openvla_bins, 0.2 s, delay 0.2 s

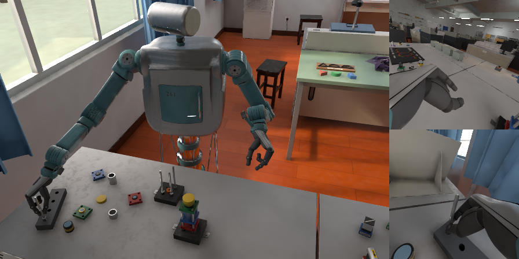R -590 318 1189, 21 97 12, -90 24 -37, 0, tips 15 37 124, 16 55 125, 7 44 63. L 219 132 1152, -52 84 -13, -72 -36 59, 11, tips 15 -28 124, 15 -66 125, 6 -44 74. Base. Camera 1770, -4 -83 -55

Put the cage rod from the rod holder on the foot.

128 120 123 128 128 128 1 128 128 128 128 128 128 128 128 128 128 128 128 128 128 128 32 128 128 128 128 128 128 128 128 128 128 128 128
